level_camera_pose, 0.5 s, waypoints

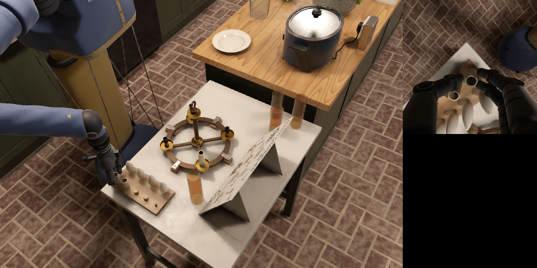R -427 1190 797, 0 100 0, -14 0 99, 26, tips 0 -25 176, 15 24 178, -15 24 178. Base. Camera 1255, -5 77 64, 100 7 0
R393797449500600500486500599026t500500500i500500500m500500500 B500500500

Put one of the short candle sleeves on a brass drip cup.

R393797449500600500486500599001t500505500i500492500m500493500
